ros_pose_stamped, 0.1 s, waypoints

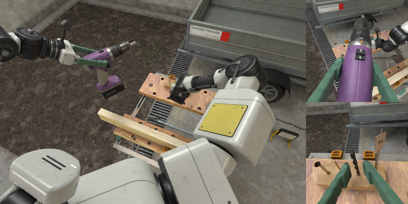R 670 -557 74, 67 -43 -60, -54 -84 0, 26. L 655 -153 442, 14 -75 -65, -98 -19 1, 55. Camera 52 -193 948, 53 -15 -83, -35 -94 -6
right_pose: {position: {x: 0.6696, y: -0.5565, z: 0.0739}, orientation: {x: 0.859, y: -0.251, z: 0.428, w: 0.127}}
right_gripper: {position: 0.0260}
left_pose: {position: {x: 0.6554, y: -0.1530, z: 0.4423}, orientation: {x: 0.702, y: -0.577, z: 0.319, w: 0.270}}
left_gripper: {position: 0.0547}

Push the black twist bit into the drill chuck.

right_pose: {position: {x: 0.6736, y: -0.5586, z: 0.0730}, orientation: {x: 0.858, y: -0.252, z: 0.430, w: 0.127}}
left_pose: {position: {x: 0.6532, y: -0.1517, z: 0.4468}, orientation: {x: 0.703, y: -0.574, z: 0.320, w: 0.271}}
left_gripper: {position: 0.0455}
